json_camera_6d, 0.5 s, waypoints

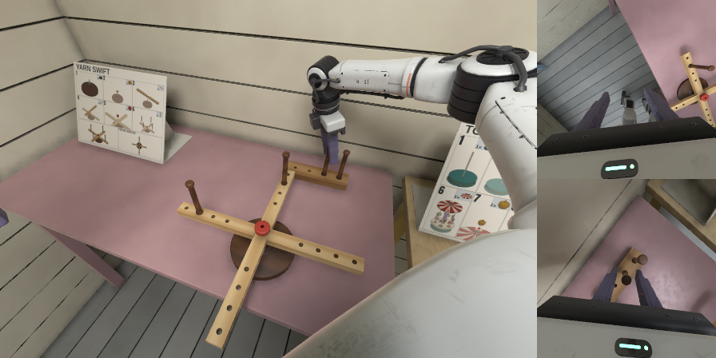R 194 -75 713, 25 66 71, 17 69 -70, 42. L -379 69 267, 0 71 70, 68 -51 52, 80. Base. Head -30 45. Camera 1378, 0 -71 -71
{"right": {"position": [0.194, -0.075, 0.713], "rotation": [0.952, -0.301, -0.063, 0.173, 0.693, -0.700], "gripper": 0.042}, "left": {"position": [-0.379, 0.069, 0.267], "rotation": [-0.730, -0.481, 0.486, 0.684, -0.515, 0.517], "gripper": 0.080}, "base": [0.000, 0.000, 0.000], "head": [-0.519, 0.786]}

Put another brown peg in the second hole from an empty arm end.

{"right": {"position": [0.194, -0.071, 0.717], "rotation": [0.952, -0.301, -0.061, 0.175, 0.694, -0.698], "gripper": 0.002}, "left": {"position": [-0.379, 0.069, 0.267], "rotation": [-0.730, -0.481, 0.486, 0.684, -0.515, 0.517], "gripper": 0.080}, "base": [0.000, 0.000, 0.000], "head": [-0.517, 0.786]}
